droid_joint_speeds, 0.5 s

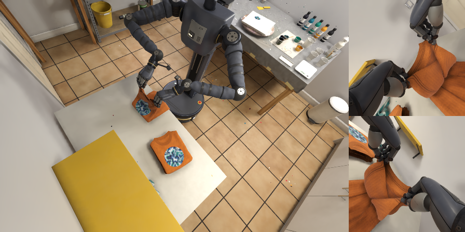R joints 73 32 -94 113 8 -71 73, 576 -36 170, 47 -6 -88, 83 37 42, 0, tips 13 48 123, 22 47 124, 1 53 126, -13 47 122, -28 49 109. L joints 59 49 -76 111 17 -42 45, 600 119 162, 47 -6 -88, -71 56 -42, 0, tips 15 -52 119, 22 -60 126, 2 -52 124, -12 -49 122, -28 -51 110. Torso joints 706. Base. Camera 1002 461 1040, -42 -21 -89, -65 74 13

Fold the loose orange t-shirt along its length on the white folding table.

[0.22, -0.03, 0.10, -0.30, 0.62, 0.23, -0.27, 1.00, 0.000, 0.000, 0.000, 0.000, 0.000, 0.000, 0.000, 0.000, 0.000, 0.000, 0.000, 0.000, 0.000, 0.000, 0.000, 0.41, -0.16, -0.14, -0.35, 0.78, -0.04, -0.38, 1.00, 0.000, 0.000, 0.000, 0.000, 0.000, 0.000, 0.000, 0.000, 0.000, 0.000, 0.000, 0.000, 0.000, 0.000, 0.000, -0.002, 0.000, 0.000, 0.000]
